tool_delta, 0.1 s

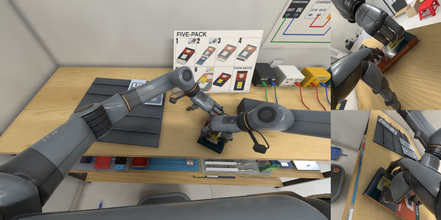R 196 498 237, 0 100 -3, -88 1 48, 12, tips 17 26 108, 26 65 108, 6 44 75, -13 40 67. L 175 512 358, 17 98 8, -85 11 52, 96, tips 17 28 114, 31 -121 114, 6 -122 115, -20 -122 112. Base. Head -4 53. Camera 534, 0 80 61, 100 0 0

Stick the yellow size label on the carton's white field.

R502494498500500500500t500500500i500500500m500500500r500500499 L501502504498500501500t500500500i500504502m500502501r500500500 B500500500
